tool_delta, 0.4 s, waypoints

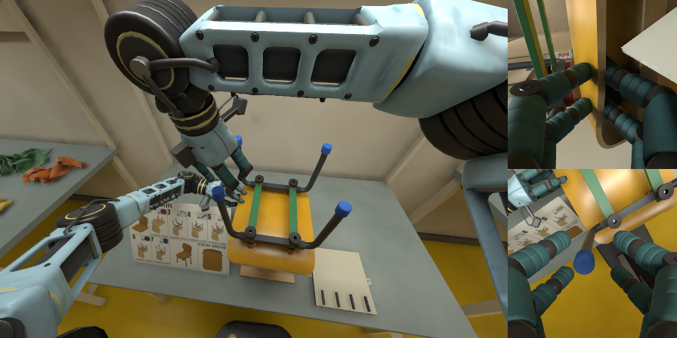R -57 245 232, 13 98 16, 79 0 -62, 35, tips 19 -26 131, 19 26 131, -19 26 131, -19 -26 131. L -45 523 383, 96 17 -21, -15 98 12, 1, tips 18 10 130, 19 -7 130, -19 -6 130, -19 11 131. Base. Camera 1502, 0 70 72, 100 0 0

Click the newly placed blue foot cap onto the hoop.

R499516508500500500499t500500500m500499500r500500500 L500501500499500500499t500475484i500535472m500536471r500462471 B500500500
